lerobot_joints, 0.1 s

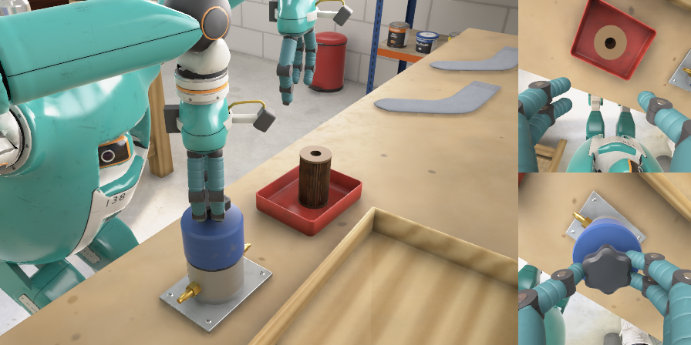R joints -21 138 76 107 -56 91 -53, 420 -201 1000, -1 0 -100, 37 -93 -1, 38, tips 0 -27 145, 12 27 146, -12 27 146. L joints 149 55 -82 93 -58 100 -18, 460 59 1063, 0 0 -100, -1 -100 0, 67, tips 0 43 146, 12 -42 146, -12 -41 146. Torso joints 347. Base. Camera 653 -664 1365, -28 80 -54, 94 33 -1
{"right_j1.pos": -21.2, "right_j2.pos": 137.8, "right_j3.pos": 76.4, "right_j4.pos": 107.5, "right_j5.pos": -55.7, "right_j6.pos": 91.5, "right_j7.pos": -53.1, "right_grip.pos": 30, "right_thumb_x.pos": 0.0, "right_thumb_y.pos": -27.5, "right_thumb_z.pos": 145.2, "right_index_x.pos": 11.5, "right_index_y.pos": 27.1, "right_index_z.pos": 146.2, "right_middle_x.pos": -11.5, "right_middle_y.pos": 27.1, "right_middle_z.pos": 146.2, "left_j1.pos": 148.8, "left_j2.pos": 55.1, "left_j3.pos": -81.6, "left_j4.pos": 93.0, "left_j5.pos": -58.1, "left_j6.pos": 99.9, "left_j7.pos": -17.7, "left_grip.pos": 53, "left_thumb_x.pos": 0.0, "left_thumb_y.pos": 42.7, "left_thumb_z.pos": 145.7, "left_index_x.pos": 11.5, "left_index_y.pos": -41.6, "left_index_z.pos": 146.3, "left_middle_x.pos": -11.5, "left_middle_y.pos": -41.3, "left_middle_z.pos": 146.1, "t1.pos": 347.2, "forward.pos": 0.0, "left.pos": 0.0, "turn_left.pos": 0.0}

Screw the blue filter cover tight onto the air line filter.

{"right_j1.pos": -18.8, "right_j2.pos": 138.6, "right_j3.pos": 73.2, "right_j4.pos": 107.0, "right_j5.pos": -54.6, "right_j6.pos": 90.8, "right_j7.pos": -27.0, "right_grip.pos": 18, "right_thumb_x.pos": 0.0, "right_thumb_y.pos": 6.0, "right_thumb_z.pos": 130.3, "right_index_x.pos": 11.5, "right_index_y.pos": 0.1, "right_index_z.pos": 137.2, "right_middle_x.pos": -11.5, "right_middle_y.pos": 1.2, "right_middle_z.pos": 137.3, "left_j1.pos": 148.8, "left_j2.pos": 55.1, "left_j3.pos": -81.6, "left_j4.pos": 93.1, "left_j5.pos": -58.1, "left_j6.pos": 99.9, "left_j7.pos": -17.6, "left_grip.pos": 54, "left_thumb_x.pos": 0.0, "left_thumb_y.pos": 42.7, "left_thumb_z.pos": 145.7, "left_index_x.pos": 11.5, "left_index_y.pos": -41.5, "left_index_z.pos": 146.2, "left_middle_x.pos": -11.5, "left_middle_y.pos": -42.2, "left_middle_z.pos": 146.1, "t1.pos": 347.1, "forward.pos": -0.1, "left.pos": 0.1, "turn_left.pos": 0.0}
